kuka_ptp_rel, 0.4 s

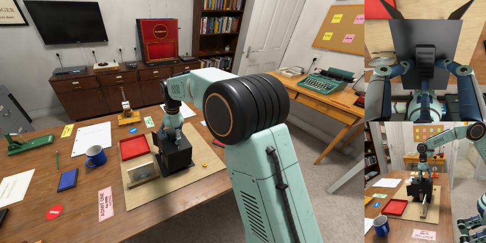R joints 1 22 80 0 67 119, 530 -11 954, 0 0 -100, -51 -86 0, 51, tips 0 -34 146, 29 16 147, -29 17 147. Torso joints 167. Base. Camera 58 172 1431, 72 -35 -60, -43 -90 0

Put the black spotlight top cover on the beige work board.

GRIP(39.9)
SET_thumb({thumb_x 0.0, thumb_y 7.1, thumb_z 0.0})
SET_index({index_x -6.0, index_y -2.7, index_z 0.0})
SET_middle({middle_x 5.9, middle_y -2.8, middle_z 0.0})
